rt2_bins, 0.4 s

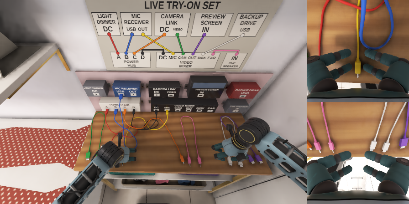R 335 -315 76, -1 0 -100, -1 -100 0, 24, tips 19 -20 109, 19 21 109, -19 20 109, -19 -21 109. L 367 147 0, 32 1 -95, 1 -100 0, 25, tips 19 20 109, 19 -21 109, -19 -20 109, -19 19 108. Base. Head 0 49. Camera 130 -1 671, 66 0 -75, 0 -100 0

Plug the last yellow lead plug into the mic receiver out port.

0 128 128 128 128 128 128 199 128 128 128 128 128 128 128 128 128 128 128 128 128 128 128 128 128 128 232 128 121 128 128 135 128 128 134 128 128 123 128 128 128 128 128 128
